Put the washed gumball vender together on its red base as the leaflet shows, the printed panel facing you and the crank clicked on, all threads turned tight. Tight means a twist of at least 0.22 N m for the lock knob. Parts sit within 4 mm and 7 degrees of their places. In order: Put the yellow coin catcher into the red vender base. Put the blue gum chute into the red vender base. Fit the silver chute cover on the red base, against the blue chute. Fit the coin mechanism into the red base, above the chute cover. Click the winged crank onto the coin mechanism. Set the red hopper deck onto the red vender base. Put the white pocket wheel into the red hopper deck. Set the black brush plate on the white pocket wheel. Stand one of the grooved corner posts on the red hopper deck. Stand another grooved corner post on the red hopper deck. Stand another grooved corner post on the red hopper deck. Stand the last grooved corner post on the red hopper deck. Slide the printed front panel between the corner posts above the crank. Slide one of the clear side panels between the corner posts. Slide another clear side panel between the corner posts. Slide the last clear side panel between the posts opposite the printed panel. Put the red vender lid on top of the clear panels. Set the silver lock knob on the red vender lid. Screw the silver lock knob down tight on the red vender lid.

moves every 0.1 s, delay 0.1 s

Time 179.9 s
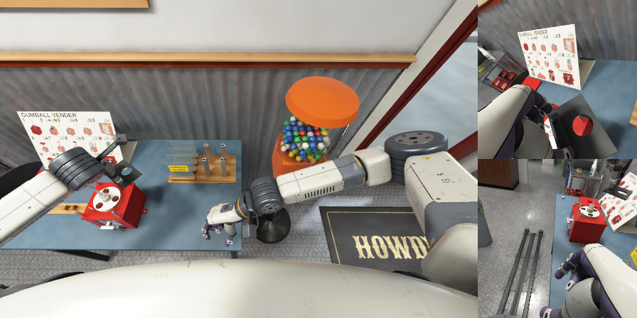C555 R483653283486589456404498527028t515517625i515576626m507543574r490540566l479539560e591585311 L397635326506599509582500443025t515481624i515428625m507455562r490457556l478458551e367590239 E500556

L464487488500478501500
L464489488500478501500
L465491488500479500500
L465492488499478500500
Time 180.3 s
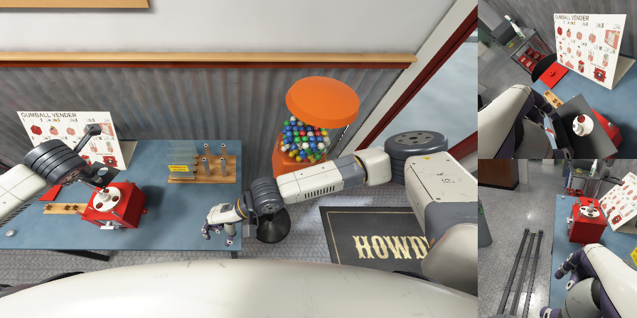C555 R483653283486589456404498527028t515517625i515576626m507543574r490540566l479539560e591585311 L384630321503599510595500469025t515481624i515428625m507455562r490457556l478458551e364584237 E500556

L466494489499478500500
L470501490499481501500
L476509492500485501500
L486523495500491500500
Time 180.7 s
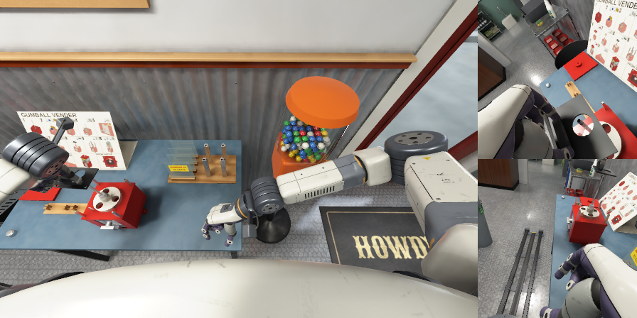C555 R483653283486589456404498527028t515517625i515576626m507543574r490540566l479539560e591585311 L372629317501599510600500493025t515481624i515428625m507455562r490457556l478458551e365584234 E500556

L493534497e505510497
L498541499
L499543500500500501500
L501545500
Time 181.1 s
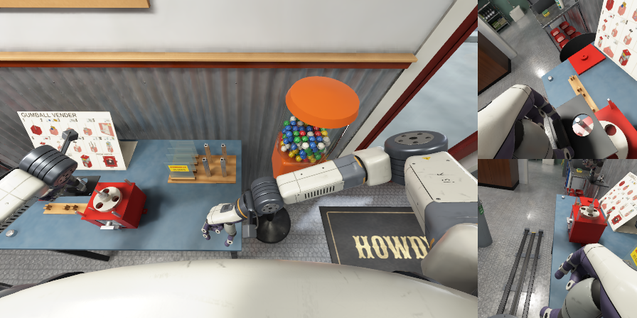C555 R483653283486589456404498527028t515517625i515576626m507543574r490540566l479539560e591585311 L368640316500600510600500501025t515481624i515428625m507455562r490457556l478458551e366588233 E500556

L501544500
L501544500
L500542500t500480496i503520495r500499500e511517500
L500535500e509513501
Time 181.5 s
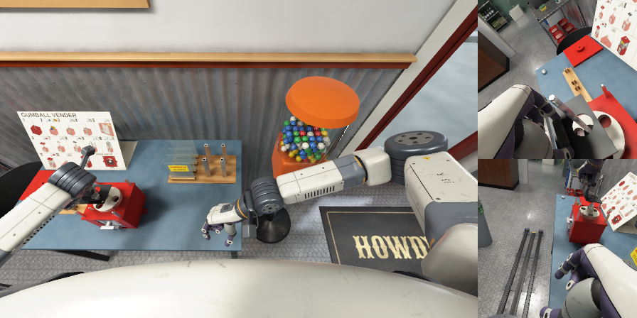C555 R483653283486589456404498527028t515517625i515576626m507543574r490540566l479539560e591585311 L369659316500600510600500501025t514481624i515428625m507455562r490457556l478458551e371596232 E500556

L500525500
L500515500
hold
hold
